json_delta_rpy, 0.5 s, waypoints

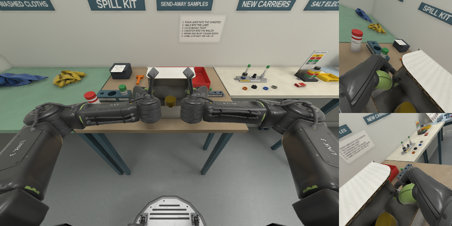R 549 -93 945, 82 34 -46, 39 -92 1, 0, tips 15 37 125, 16 56 127, 7 45 64, -10 43 57, -22 42 52. L 552 87 943, 82 -33 -46, -37 -93 -1, 0, tips 15 -40 125, 16 -56 127, 6 -45 64, -10 -43 57, -22 -42 52. Base. Head 0 46. Camera 102 0 1259, 69 0 -72, 0 -100 0

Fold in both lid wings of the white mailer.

{"right": {"position": {"x": -1.3, "y": -0.4, "z": -7.2}, "rotation": {"roll": 0.0, "pitch": 0.8, "yaw": 0.5}, "thumb": {"thumb_x": 0.3, "thumb_y": 1.2, "thumb_z": -0.5}, "index": {"index_x": 0.6, "index_y": -2.1, "index_z": -0.5}, "middle": {"middle_x": 0.0, "middle_y": 0.0, "middle_z": -0.6}, "ring": {"ring_x": 0.0, "ring_y": -1.0, "ring_z": -0.1}, "little": {"little_x": 0.3, "little_y": 0.0, "little_z": 0.2}}, "left": {"position": {"x": -1.3, "y": -0.6, "z": -7.4}, "rotation": {"roll": 0.1, "pitch": 0.9, "yaw": -0.7}, "grip": 0.01, "thumb": {"thumb_x": 0.5, "thumb_y": -7.5, "thumb_z": -2.2}, "index": {"index_x": 2.1, "index_y": 14.5, "index_z": -4.8}, "middle": {"middle_x": 0.0, "middle_y": 0.0, "middle_z": 0.1}, "ring": {"ring_x": -0.1, "ring_y": 0.1, "ring_z": -0.1}, "little": {"little_x": 0.3, "little_y": 0.0, "little_z": 0.0}}, "head": {"pan": -0.1, "tilt": 0.0}}
